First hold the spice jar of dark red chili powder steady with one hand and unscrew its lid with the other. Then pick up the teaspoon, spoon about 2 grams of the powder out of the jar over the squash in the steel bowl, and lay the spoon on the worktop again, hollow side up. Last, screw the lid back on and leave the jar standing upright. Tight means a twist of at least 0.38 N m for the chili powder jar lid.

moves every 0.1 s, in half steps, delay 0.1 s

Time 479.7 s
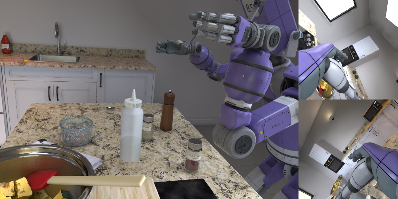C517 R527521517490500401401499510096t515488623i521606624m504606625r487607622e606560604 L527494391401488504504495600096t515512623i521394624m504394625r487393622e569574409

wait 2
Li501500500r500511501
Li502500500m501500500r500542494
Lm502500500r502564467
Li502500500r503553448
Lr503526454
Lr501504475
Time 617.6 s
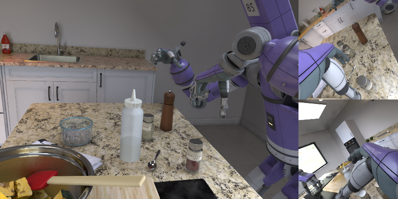C517 R525536504526525407411469466090t515494625i521599626m504599625r487599621e577593568 L549554416500600500559500419085t515503624i524404626m506403626r490460566e619533358

done
